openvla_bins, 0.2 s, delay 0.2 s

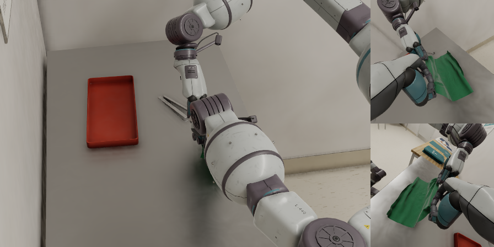R 29 -17 1735, 0 81 59, 10 59 -80, 0, tips 24 51 133, 28 66 135, 9 56 79. L 54 75 1616, 0 77 63, 23 62 -75, 0, tips 24 -50 133, 28 -67 135, 9 -56 78. Base. Camera 1135, -1 -79 -61

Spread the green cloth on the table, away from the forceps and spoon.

148 103 113 128 133 132 0 128 128 128 128 128 128 128 128 128 148 103 113 128 123 124 0 128 128 128 128 128 128 128 128 128 128 128 128
